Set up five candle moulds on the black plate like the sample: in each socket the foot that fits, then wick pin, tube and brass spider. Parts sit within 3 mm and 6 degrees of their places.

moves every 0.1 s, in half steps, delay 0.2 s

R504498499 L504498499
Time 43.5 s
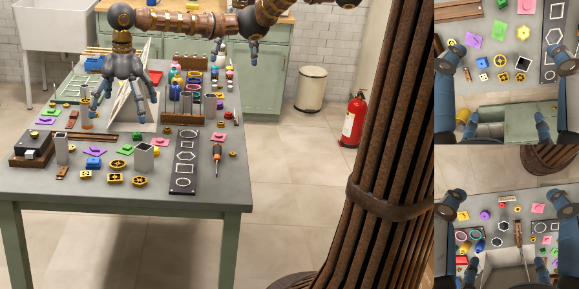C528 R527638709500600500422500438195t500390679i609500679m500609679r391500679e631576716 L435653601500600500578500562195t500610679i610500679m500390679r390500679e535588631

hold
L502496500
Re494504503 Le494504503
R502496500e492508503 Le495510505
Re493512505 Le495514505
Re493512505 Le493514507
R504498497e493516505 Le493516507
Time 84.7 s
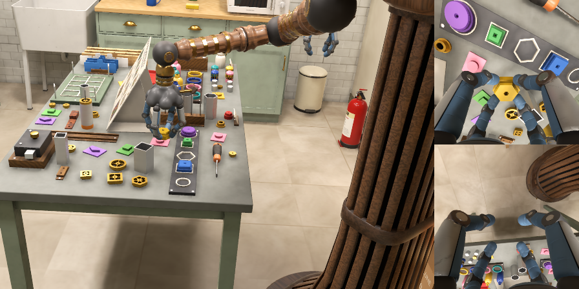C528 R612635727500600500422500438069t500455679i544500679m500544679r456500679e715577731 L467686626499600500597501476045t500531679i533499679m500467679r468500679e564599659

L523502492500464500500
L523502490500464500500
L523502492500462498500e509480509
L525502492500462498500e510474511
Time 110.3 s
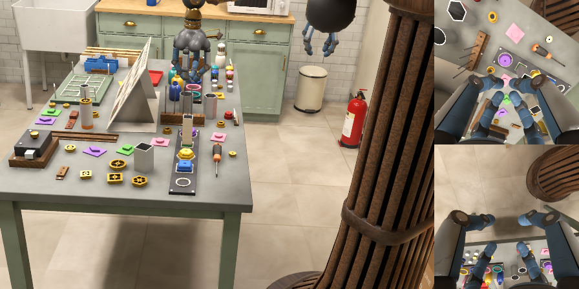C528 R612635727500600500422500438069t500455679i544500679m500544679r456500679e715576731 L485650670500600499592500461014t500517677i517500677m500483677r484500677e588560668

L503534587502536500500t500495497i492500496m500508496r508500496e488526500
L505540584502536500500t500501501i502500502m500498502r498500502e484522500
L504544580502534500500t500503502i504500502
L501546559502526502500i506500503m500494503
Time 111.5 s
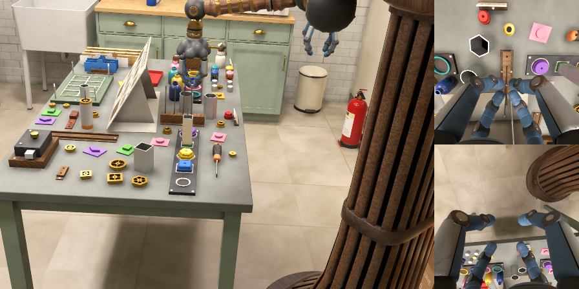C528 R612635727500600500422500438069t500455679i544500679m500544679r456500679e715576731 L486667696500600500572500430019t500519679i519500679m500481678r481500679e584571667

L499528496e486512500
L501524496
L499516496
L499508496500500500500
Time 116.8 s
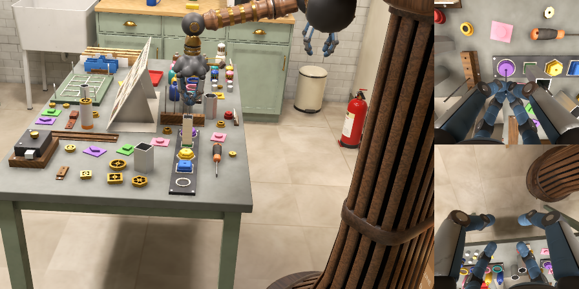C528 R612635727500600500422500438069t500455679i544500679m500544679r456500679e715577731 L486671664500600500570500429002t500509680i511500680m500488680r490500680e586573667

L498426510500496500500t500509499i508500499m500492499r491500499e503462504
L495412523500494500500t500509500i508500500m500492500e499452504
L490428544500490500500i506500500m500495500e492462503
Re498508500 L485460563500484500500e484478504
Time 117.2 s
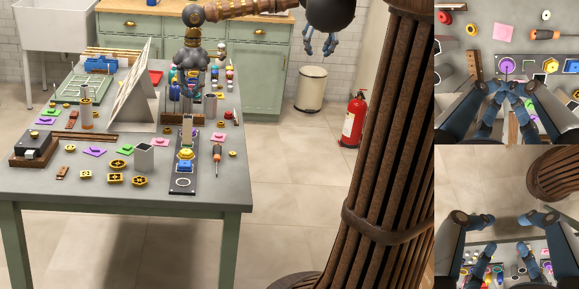C528 R612635727500600500422500438069t500455679i544500679m500544679r456500679e715576731 L485656667500600500572500431015t500517678i517500679m500482678r484500679e587565667

L482496580500480500500e476496504
L481522588500478500500e468516503
L481538590500478500500e460526502
L484548581502480500500
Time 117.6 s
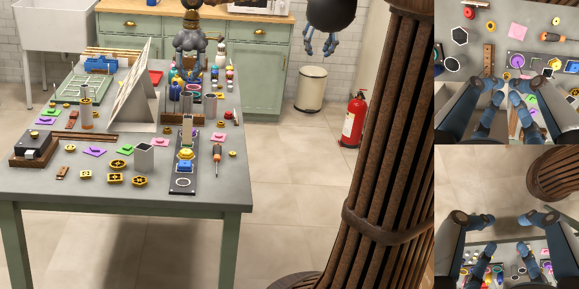C528 R612635727500600500422500438069t500455679i544500679m500544679r456500679e715578731 L482653681500600500580500440019t500519679i519500679m500480679r481500679e583563668

L488550556504486501500
L494544529504492501500
L499528508
hold
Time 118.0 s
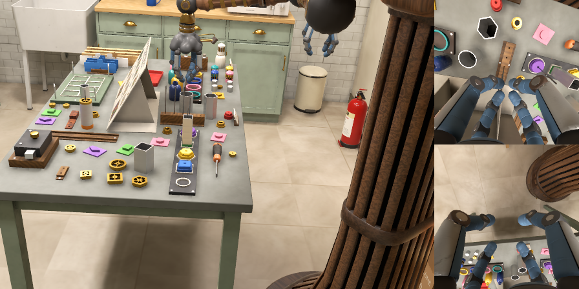C528 R612635727500600500422500438069t500455679i544500679m500544679r456500679e715577731 L479663697500600499587499451019t500519679i519500679m500480679r481500679e576570668

hold
hold
L497512496
L497524494500502500500
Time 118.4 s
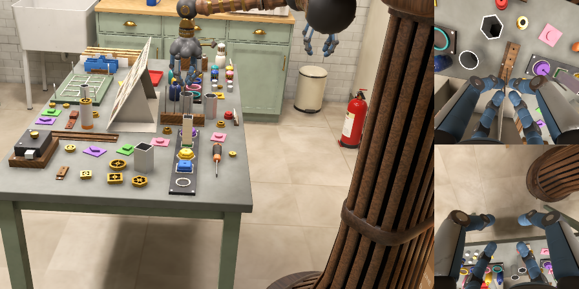C528 R612635727500600500422500438069t500455679i544500679m500544679r456500679e715577731 L479665697500600500587500451019t500519679i519500679m500480679r481500679e576570668

L497530494
L499528496
L499524496
L499516496
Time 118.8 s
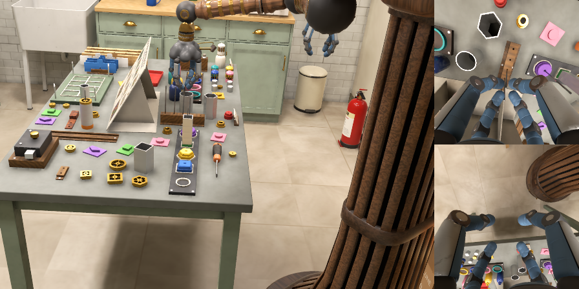C528 R612635727500600500422500438069t500455679i544500679m500544679r456500679e715577731 L478671697500600500587500451019t500519679i519500679m500480679r481500679e575574667

L499506496
hold
hold
Lt500495500i495500500m500505500r505500500
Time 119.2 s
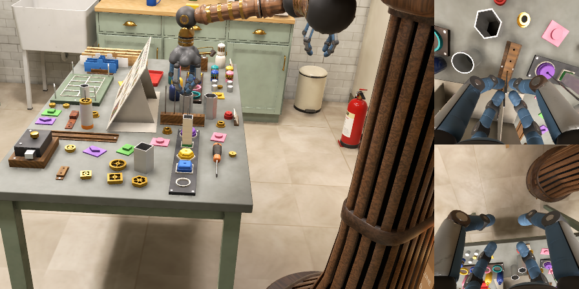C528 R612635727500600500422500438069t500455679i544500679m500544679r456500679e715577731 L478674697500600500587500451019t500519679i519500679m500480679r481500679e575576667

hold
Lt500495500i494500500m500505500r506500500
Lt500495500i494500500m500505500r506500500
Lt500495500i494500500m500505500r506500500
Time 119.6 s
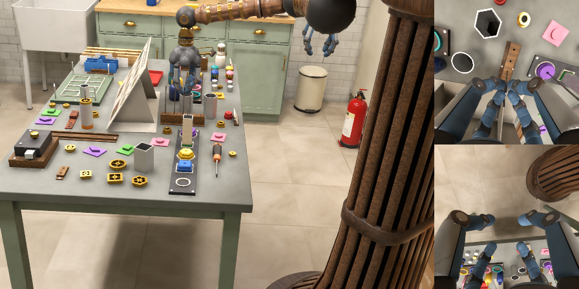C528 R612635727500600500422500438069t500455679i544500679m500544679r456500679e715577731 L478674697500600500587500451009t500514679i514500679m500485679r486500679e575576667

Lt500495500i494500500m500506500r506500500
Lt500494499i493500499m500506499r507500499
Lt500497499i495500498m500504498r504500498
L499490496t500495497i492500495m500507496r508501495
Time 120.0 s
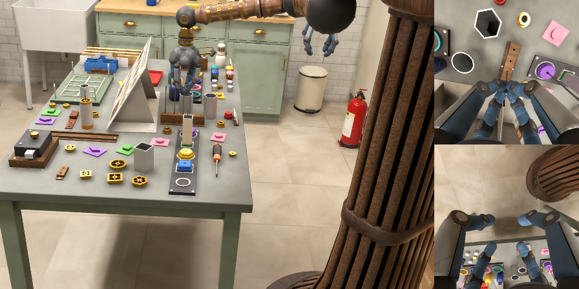C528 R612635727500600500422500438069t500455679i544500679m500544679r456500679e715577731 L478674697500600500587500451002t500510680i511500681m500488680r489499681e575576667

L499474496t500491495i485500491m500514492r515501491e496484503
L499458496t500486491i479500486m500521487r522500486e497472505
L501450496t500485491i477500485m500522486r523500485
L511450482
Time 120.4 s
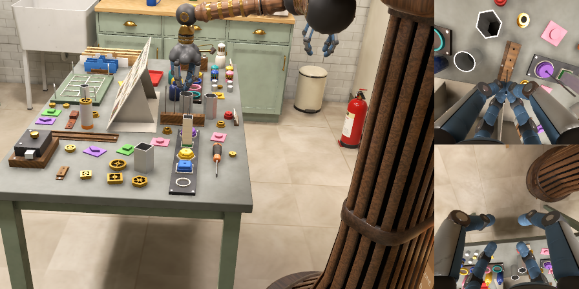C528 R612635727500600500422500438069t500455679i544500679m500544679r456500679e715578731 L478669697500600500587500451000t500508679i509500680m500490679r491500679e576572667

L528454455
L538462432
L546472416e554482496
L546482406e550486495
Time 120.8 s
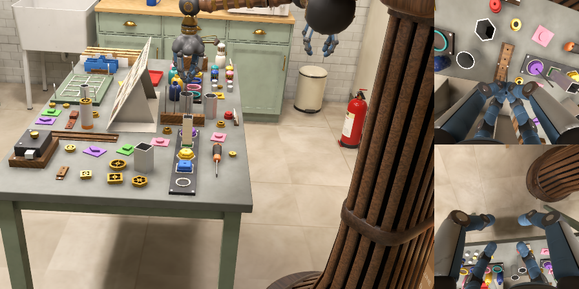C528 R612635727500600500422500438069t500455679i544500679m500544679r456500679e715578731 L485658687499600501587501451000t500508679i509500679m500490679r491499679e584567668

L542488401e542492494
L535490398e538492494
L527492397e528494496
L520494394e516500498
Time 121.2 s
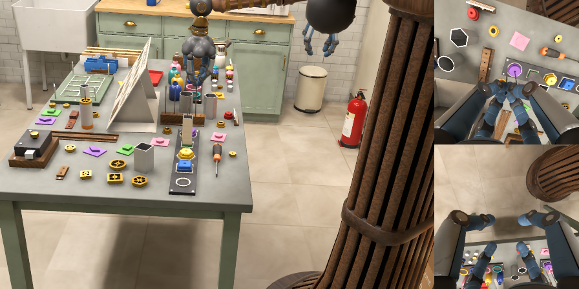C528 R612635727500600500422500438069t500455679i544500679m500544679r456500679e715578732 L494656666499600501587501450000t500508679i509500679m500490679r491499679e595563666

L514494393e504502499
L508498392e490508501
L500498391e476514504
L491500390e460514506
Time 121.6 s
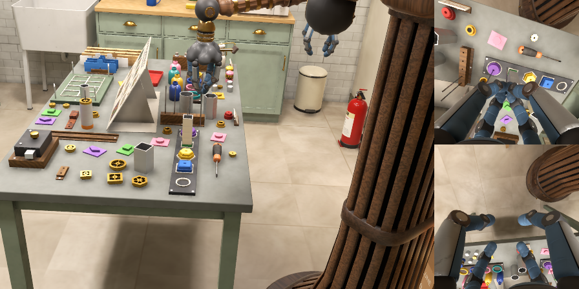C528 R612635727500600500422500438069t500455679i544500679m500544679r456500679e715577732 L497655646499600501587501450000t500508679i509500679m500490679r491499679e597563666

L484500393e449512508
L476502394e436520508
L470504395498502500500e426526505
L467510400e417526502
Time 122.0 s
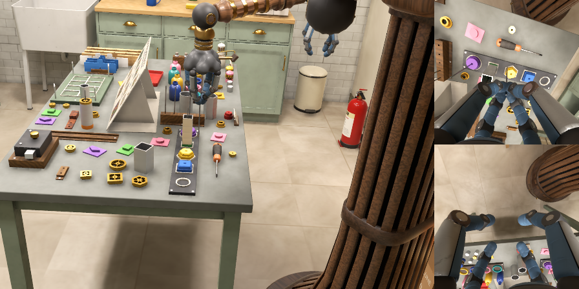C528 R612635727500600500422500438069t500455679i544500679m500544679r456500679e715577731 L493655620500600501587501450000t500508679i509500679m500490679r491499679e586567667

L463516404
L466524420
L476534447
L488530474
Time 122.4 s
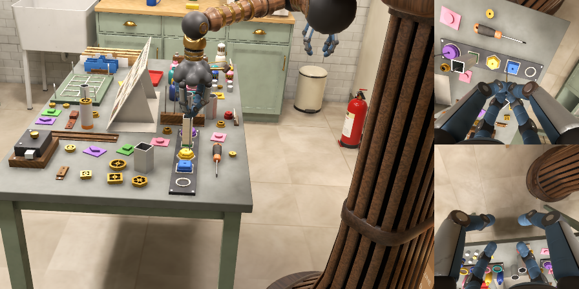C528 R612635727500600500422500438069t500455679i544500679m500544679r456500679e715578731 L486659602500600500586500450000t500508679i509500679m500490679r491499679e567573667

hold
hold
L502498498
L499500496
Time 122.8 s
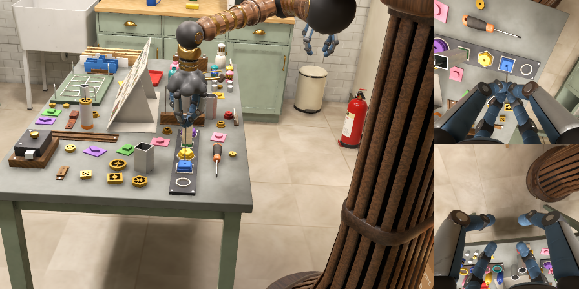C528 R612635727500600500422500438069t500455679i544500679m500544679r456500679e715578731 L485662600500600500586500450000t500508679i509500679m500490679r491499679e564577666

hold
hold
L499502496
hold
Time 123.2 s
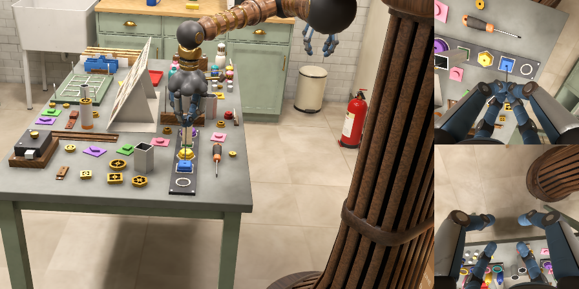C528 R612635727500600500422500438069t500455679i544500679m500544679r456500679e715578731 L485662600500600500586500450000t500508679i509500679m500490679r491499679e563577666

hold
hold
hold
L498506500
L498512502
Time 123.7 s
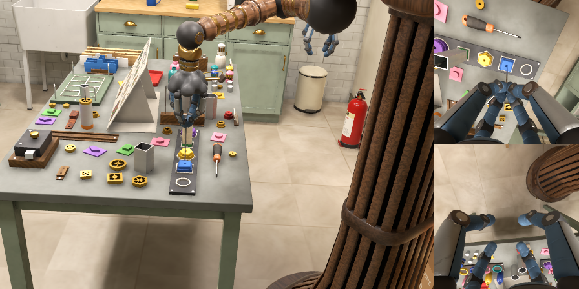C528 R612635727500600500422500438069t500455679i544500679m500544679r456500679e715578731 L485663600500600500586500450000t500508679i509500679m500490679r491499679e563577666

L500514500
L500514498
L501514496
L501516494e498504498
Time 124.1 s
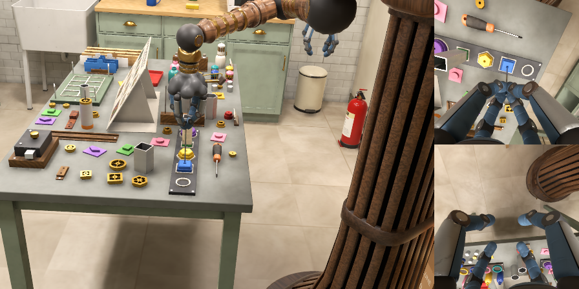C528 R612635727500600500422500438069t500455679i544500679m500544679r456500679e715578731 L485666601500600500586500450000t500508679i509500679m500490679r491499679e564579666

L501516494
L499516494
L501518496
L501516496i478499486m500522486r522499486
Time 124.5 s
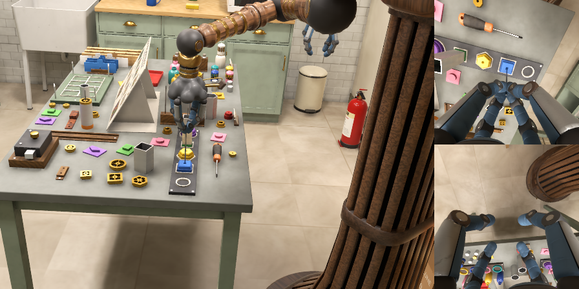C528 R612635727500600500422500438069t500455679i544500679m500544679r456500679e715578731 L485669600500600500586500450000t500508679i509500679m500490679r491499679e564580665

L499510496
L499502496
hold
hold
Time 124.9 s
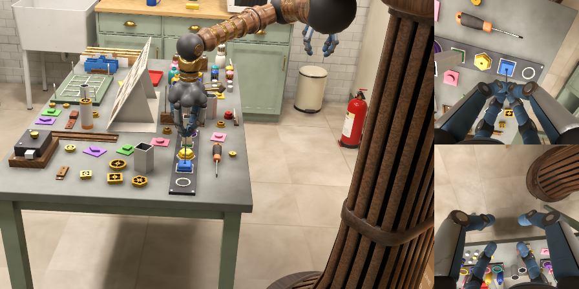C528 R612635727500600500422500438069t500455679i544500679m500544679r456500679e715577731 L486671600500600500586500450000t500508679i509499679m500490679r491499679e564582665

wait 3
L502500498
hold
hold
L499500496
hold
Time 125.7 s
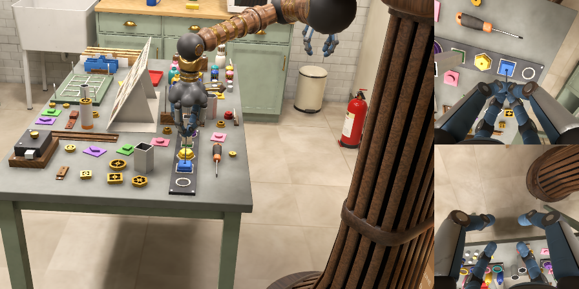C528 R612635727500600500422500438069t500455679i544500679m500544679r456500679e715578731 L486671600500600500586500450000t500508679i509500680m500490680r491499680e564582665

Lt500493496i489500494m500512494r511500494
Lt500501500i499500500m500501500r501500500
Li501500500m500499500r499500500
L500500498t500501499i501500499m500499499r499500499
L500486498t500501499i502500499m500498499r498500499
L500462498t500502499i502500499m500497499r498500499
L490442498t500509500i509500499m500491499r491500499e491466505
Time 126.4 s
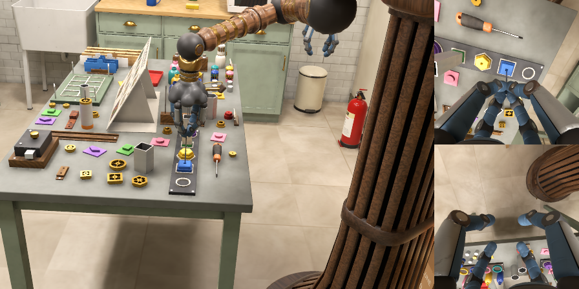C528 R612635727500600500422500438069t500455679i544500679m500544679r456500679e715578731 L486670600500600500586500450003t500510678i511500679m500488679r489499679e564581665

L471432498500498500500t500513501i513500500m500487500r487500500e472456504
L449452500500496498500t500517500i517500500m500484500r483501500
L428492503500496498500t500517501i518500501m500482501r482501501
L413530503500494500500t500516500i517500500m500484500r483501500
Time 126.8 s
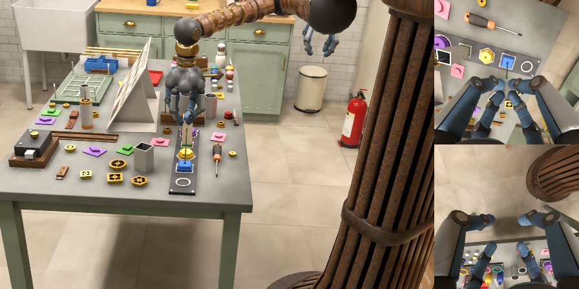C528 R612635727500600500422500438069t500455679i544500679m500544679r456500679e715578731 L480658601500600500587500451027t500523679i522500678m500477678r477499678e558574666

L411554503500494500500
L415566503502494500500m500494500e432530478
L419572502502494502500e438536475
L434570502e452536477
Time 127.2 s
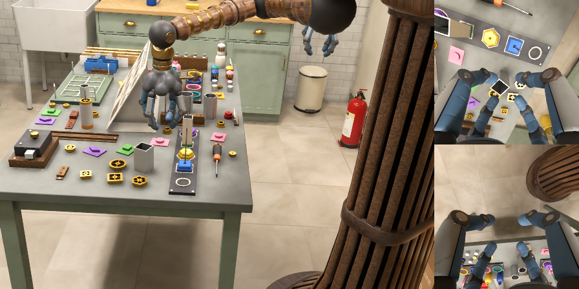C528 R612635727500600500422500438069t500455679i544500679m500544679r456500679e715578731 L461668602501600500589499455058t500539679i538500678m500461678r461500678e543579661

L460562500501498504500
L480542501
L494520499
hold
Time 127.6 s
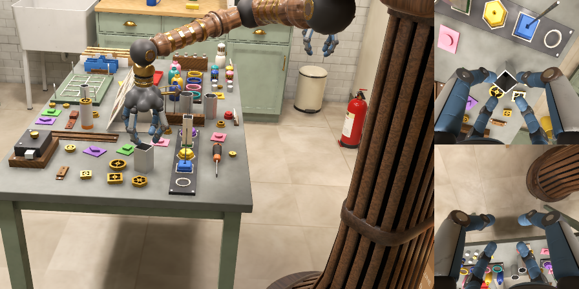C528 R612635727500600500422500438069t500455679i544500679m500544679r456500679e715578731 L451681602501600500590499457059t500539679i539500678m500460678r460500679e535586657

L502500498
hold
hold
L499514496
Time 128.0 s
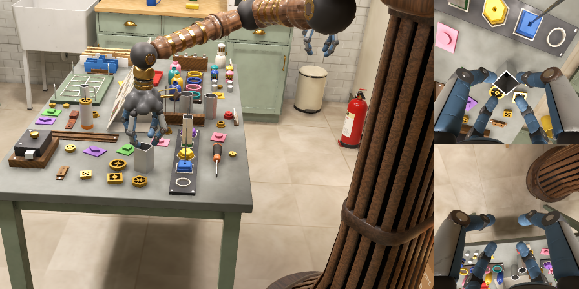C528 R612635727500600500422500438069t500455679i544500679m500544679r456500679e715578731 L451681602500600500590500457059t500539679i539500678m500460678r460500679e536587657

L499528496
L500536498
L500536498500498500500
L499530496e493508495
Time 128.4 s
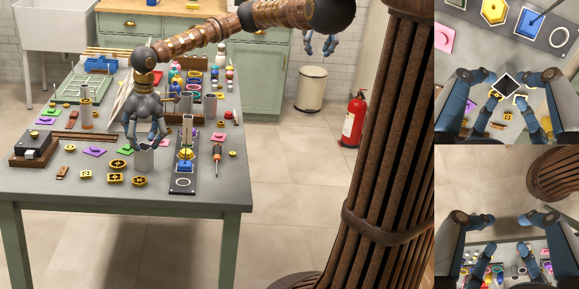C528 R612635727500600500422500438069t500455679i544500679m500544679r456500679e715578731 L451686602500600500590500457059t500539679i539500678m500460678r460500679e536590656

L499520496e493506495
hold
hold
L500500498
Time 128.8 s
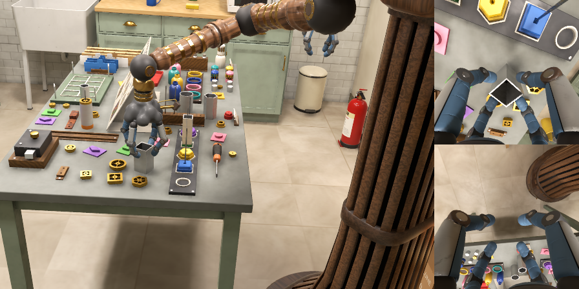C528 R612635727500600500422500438069t500455679i544500679m500544679r456500679e715578731 L451691602500600500590500457059t500539679i539500678m500460678r460500679e535592655

hold
Lt500498500i498500500m500502500r502500500
Lt500492500i492500500m500507500r508500500
Lt500489500i489500500m500511500r511500500
Lt500499500i499500500m500501500r501500500
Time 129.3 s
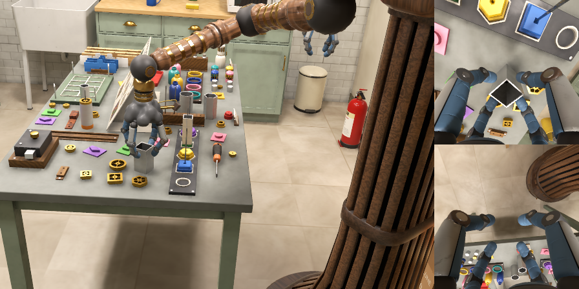C528 R612635727500600500422500438069t500455679i544500679m500544679r456500679e715578731 L451691602500600500590500457057t500538679i538500678m500461678r461500679e535592655

Lt500496498i493500497m500507497r507500497
Lt500491495i486500493m500514493r514500493
L499496496t500486494i481500491m500520491r520500491
L499476496m500518492
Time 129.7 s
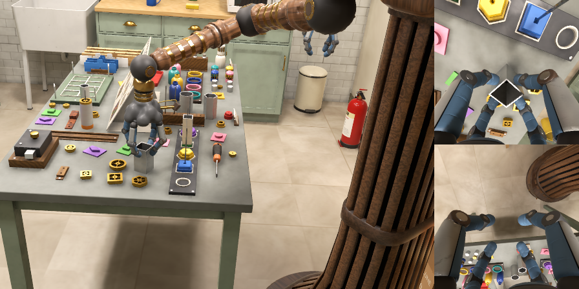C528 R612635727500600500422500438069t500455679i544500679m500544679r456500679e715578731 L451691602500600500590500457043t500531678i531500678m500468678r468500678e535592655

L501450496
L506422497502498500500r517500492e502456514
L512404498500496500500e507446517
L520396497500492498500e515442520
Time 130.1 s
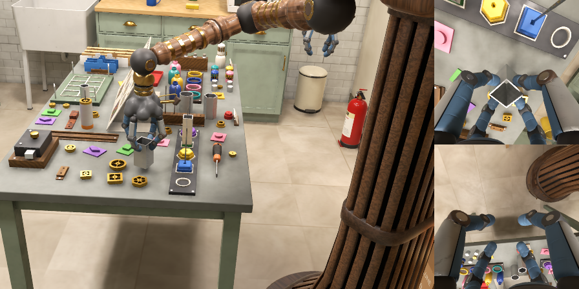C528 R612635727500600500422500438069t500455679i544500679m500544679r456500679e715577731 L451678602499600500591501458042t500531678i531500677m500469677r469500678e536586657

L530398496500488498500e521444519
L542402494500484498500e529442520
L551410492500482498500e535442519
L563418490500476498500e550448521
